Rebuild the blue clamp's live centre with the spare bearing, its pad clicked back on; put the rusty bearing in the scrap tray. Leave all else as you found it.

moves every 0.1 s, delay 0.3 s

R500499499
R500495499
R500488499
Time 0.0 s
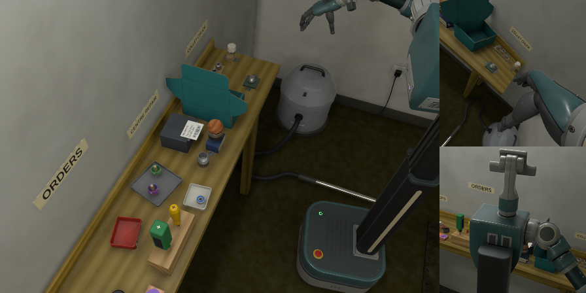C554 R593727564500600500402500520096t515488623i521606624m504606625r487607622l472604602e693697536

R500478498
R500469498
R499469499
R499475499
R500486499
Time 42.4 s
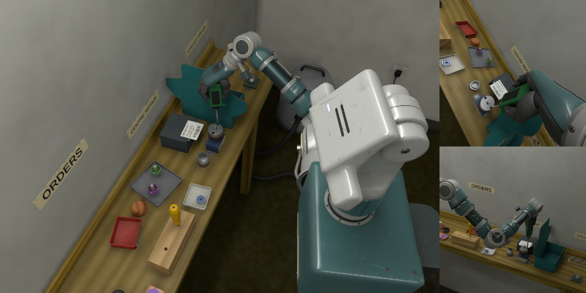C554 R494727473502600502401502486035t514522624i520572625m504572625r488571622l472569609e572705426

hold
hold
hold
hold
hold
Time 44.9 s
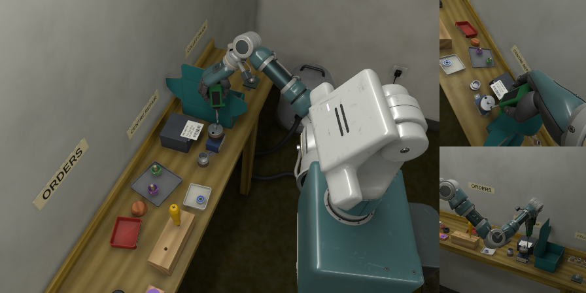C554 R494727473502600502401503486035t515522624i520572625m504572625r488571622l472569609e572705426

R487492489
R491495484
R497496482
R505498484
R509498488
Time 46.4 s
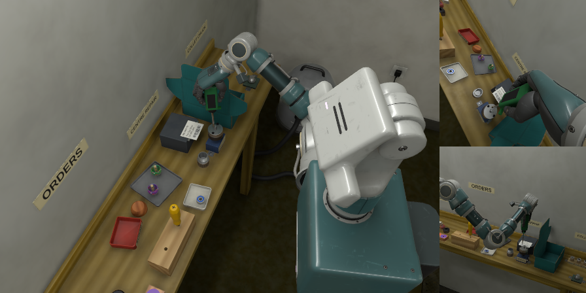C554 R491723464502600502401503486035t515522624i520572625m504572625r488571622l472569609e572706426

R501503498
R501504499
R501507498
R501508498
R501508498e498505496
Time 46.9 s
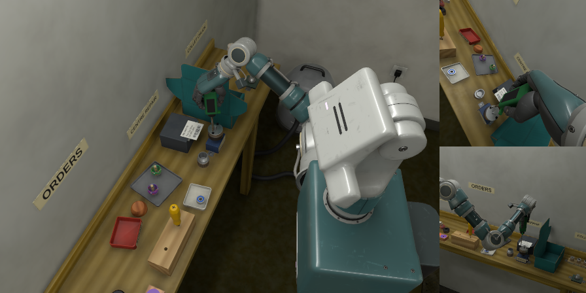C554 R490726462502600502401502486035t515522624i520572625m504572625r488571622l472569609e573707424

R501505499
hold
hold
R501505499
hold
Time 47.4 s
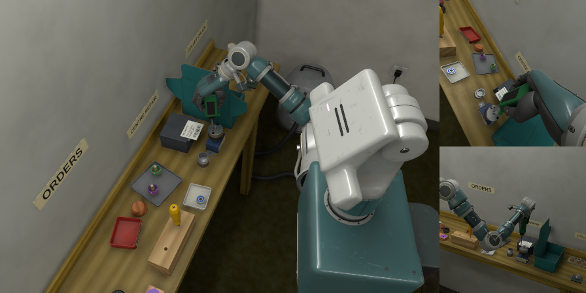C554 R490728462502600502401502486035t515522624i520572625m504572625r488571622l472569609e572709422

hold
hold
hold
hold
hold
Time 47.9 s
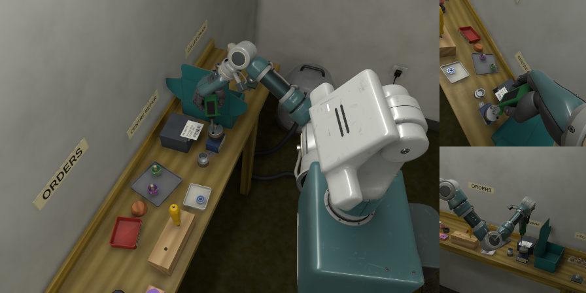C554 R490728462502600502401502486035t515522624i520572625m504572625r488571622l472569609e572709422

hold
hold
hold
hold
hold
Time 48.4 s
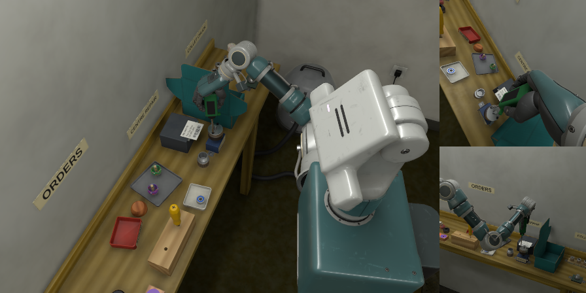C554 R490728462502600502401502486035t515522624i520572625m504572625r488571622l472569609e572709423

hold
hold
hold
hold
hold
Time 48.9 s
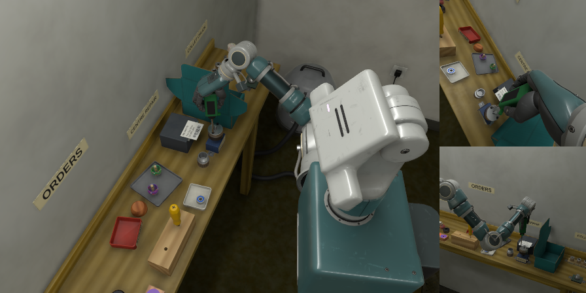C554 R490728462502600502401502486035t515522624i520572625m504572625r488571622l472569609e572709422

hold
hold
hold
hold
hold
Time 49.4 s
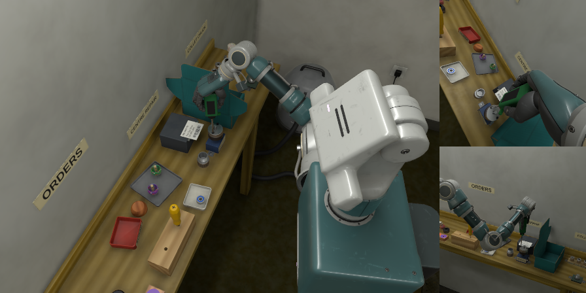C554 R490728462502600502401502486035t515522624i520572625m504572625r488571622l472569609e572709423

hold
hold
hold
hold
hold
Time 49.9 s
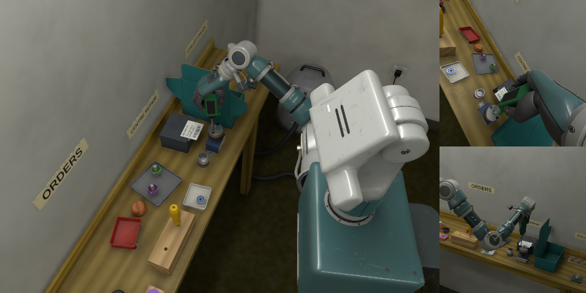C554 R490728462502600503401502486035t515522624i520572625m504572625r488571622l472569609e572709423

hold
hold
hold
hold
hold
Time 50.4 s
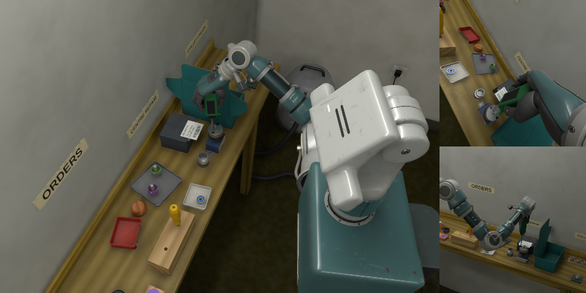C554 R490728462502600503401502486035t515522624i520572625m504572625r488571622l472569609e572709423

R501502499
R501497499
R500491499
R501485499m501485495r499493498
R502484501
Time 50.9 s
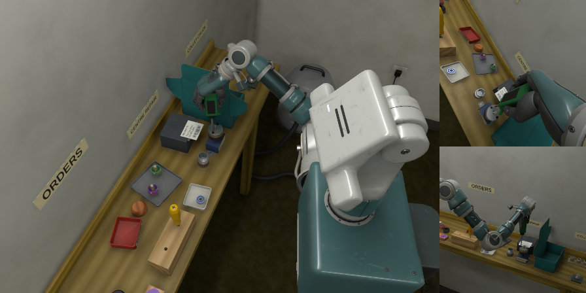C554 R490727462502600502401502486035t515522624i520572625m504572625r488571622l472569609e572708423

R503487504
R503493504
hold
hold
hold
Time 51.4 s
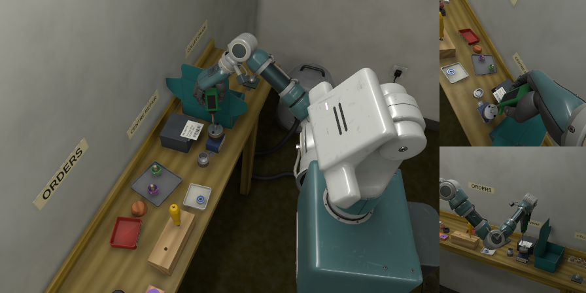C554 R491723464502600502401503486035t515522624i520572625m504572625r486571622l472569609e572706425

hold
hold
hold
R501499498
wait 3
R500500496
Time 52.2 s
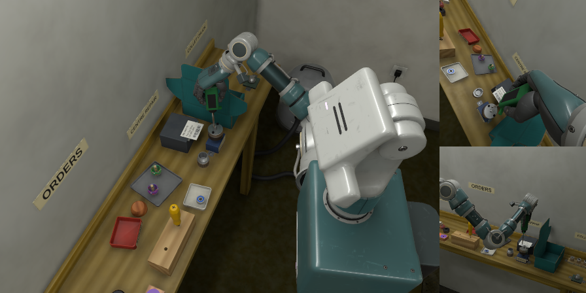C554 R491723464502600502401503486035t515522624i520572625m504572625r486571622l472569609e572706425

R499501494
R499502493
R499502494
R500502496
R501502498
R501504499
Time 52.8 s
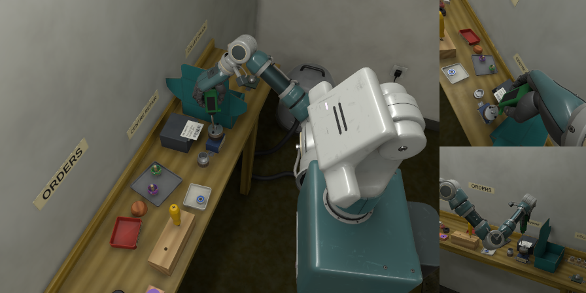C554 R490724463502600502401503486035t515522624i520572625m504572625r486571622l472569609e572707424

R501506499
R501508498
R501508498
R501505498
hold
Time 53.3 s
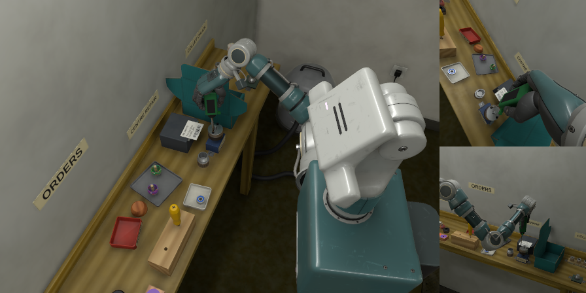C554 R490727462502600502401503486035t515522624i520572625m504572625r486571622l472569609e572708423

hold
hold
hold
hold
Rt502543482i501474491r501494498
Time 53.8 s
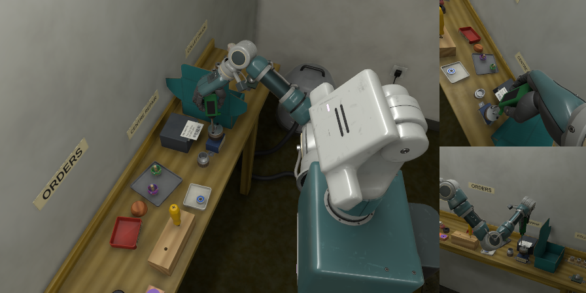C554 R490727462502600502401502486035t515522624i520572625m504572625r486571622l472569609e573708423

hold
hold
hold
hold
hold
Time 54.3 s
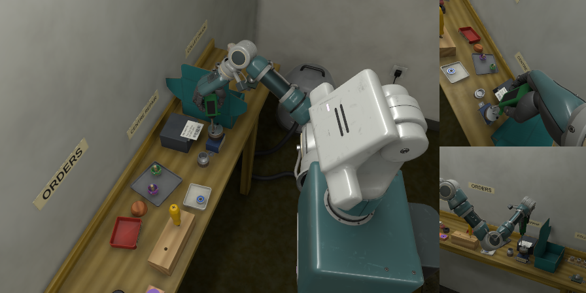C554 R490727462502600502401502486035t515522624i523572625m504572625r487571621l472569609e573708423

hold
hold
hold
hold
hold
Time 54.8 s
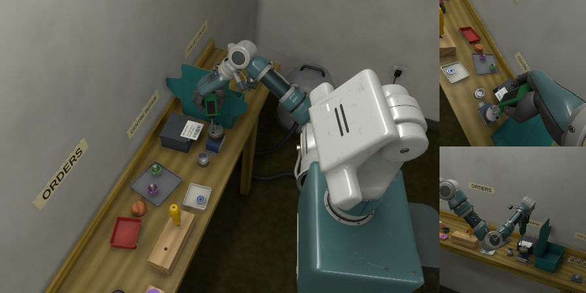C554 R490727462502600502401502486035t515522624i523572625m504572625r487571621l472569609e573708423

hold
hold
hold
hold
hold
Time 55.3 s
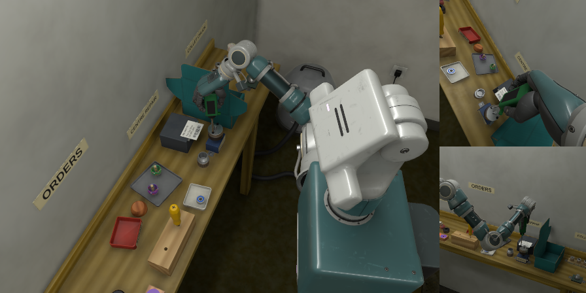C554 R490727462502600502401502486035t515522624i523572625m504572625r487571621l472569609e573708423

hold
hold
hold
Rt503543483i497475492r501494499
hold
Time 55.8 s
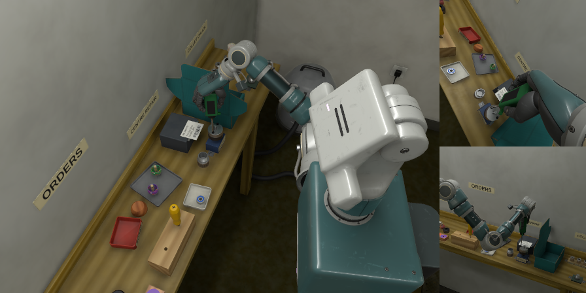C554 R490727462502600502401502486035t515522624i523572625m504572625r487571621l472569609e573708423

hold
hold
hold
hold
hold
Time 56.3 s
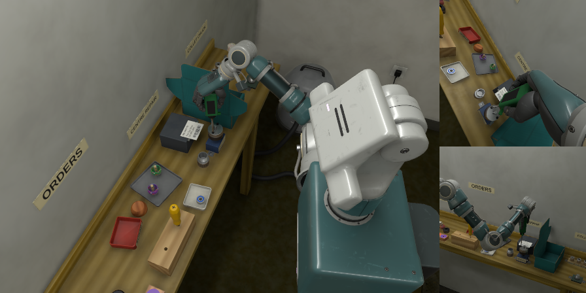C554 R490727462502600502401502486035t515521624i521572625m504572625r487571622l472569609e573708423

hold
hold
hold
hold
hold
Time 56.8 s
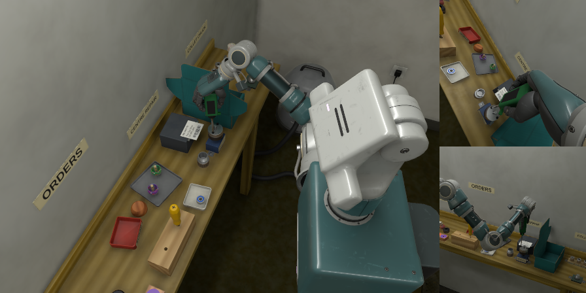C554 R490727462502600502401502486035t515521624i521572625m504572625r487571622l472569609e573708423

hold
hold
Rt504543482
hold
hold
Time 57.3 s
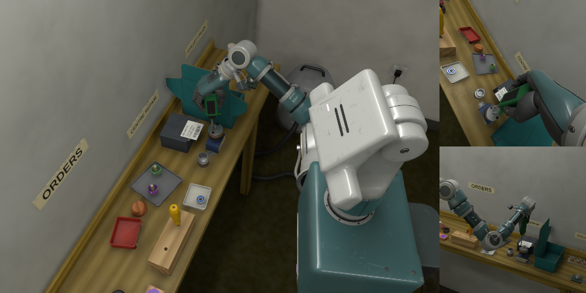C554 R490727462502600502401502486035t515521624i521572625m504572625r487571622l472569609e573708423

hold
hold
hold
hold
R501500498
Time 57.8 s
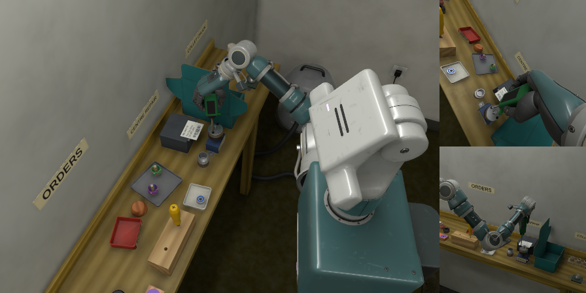C554 R490727462502600502401502486035t515521624i521572625m504572625r487571622l472569609e573708423

R501495499
R501489500
R501485500
R502486502
R503489504
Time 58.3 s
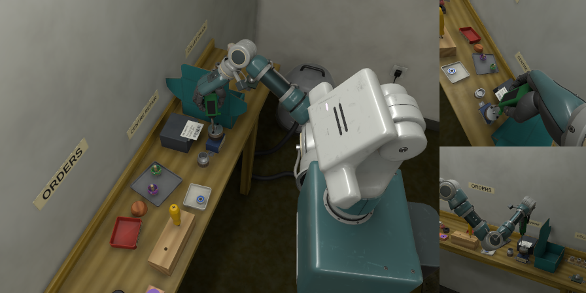C554 R490727463502600502401503486035t515521624i521572625m504572625r487571622l472569609e573708423

R503494503
hold
hold
hold
R499490497
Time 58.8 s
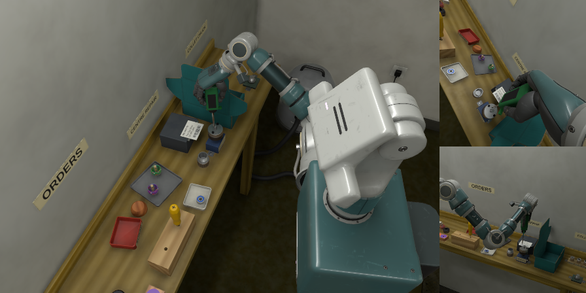C554 R491722464502600502401503486035t515521624i521572625m504572625r487571622l472569609e572706425

R495483494
R484479486500502501500
R472481476500503501500
R463486469501504500500
R459492466501504500500
R458496465500505501500
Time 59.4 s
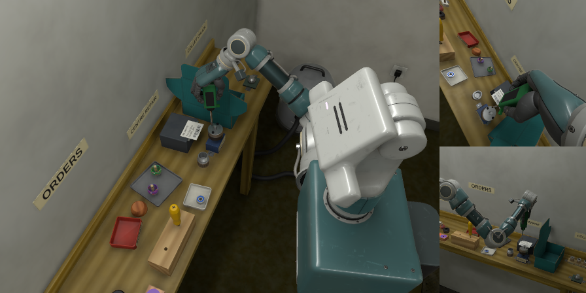C554 R488718462502600501401502487035t515521624i521572625m504572625r487571622l472569609e570705427

R458499465500506501500i499474491m500486495r501493498
R459500465500506501500
R461500463500506501500e469505497
R464501460501506501500
R467501456501506501500
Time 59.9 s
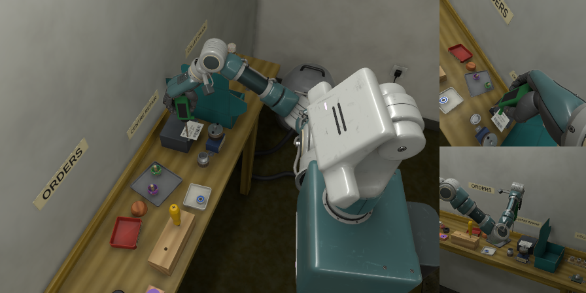C554 R467714445502600502400502495035t515521624i522572625m504572625r487571622l472569609e559703430

R473501452500506502500
R479501449500506502500
R487502447500507501500
R493502445500507501500
R500502444500506501500
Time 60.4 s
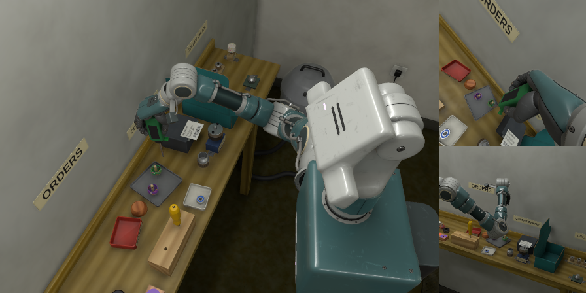C554 R448716424501600502400501506035t515521624i522572625m504572625r488571621l472569609e543706427

R505502444500506501500
R510501445500506500500
R513502446500505500500
R515503446500505500500
R515505446500505500500
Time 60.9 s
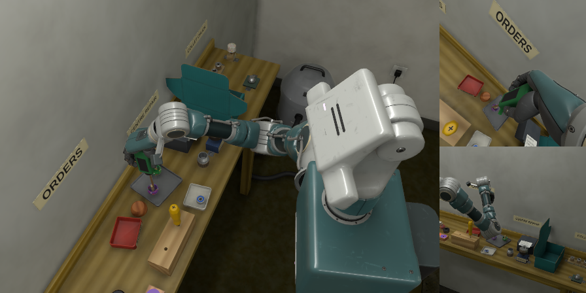C554 R445717399500600501401500517035t515521624i522572625m504572625r488571621l472569609e533714417

R514508446500504500500
R513512449501503500500
R511518460501503500500
R509521472500502500500
R506519486
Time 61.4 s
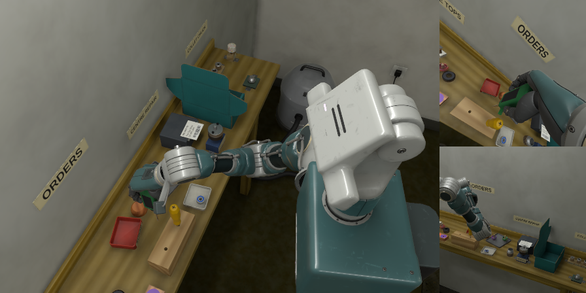C554 R451719371500600501404500527035t515521624i522572625m504572625r488571621l472569609e527721402

R503513495
R501506499
hold
hold
hold
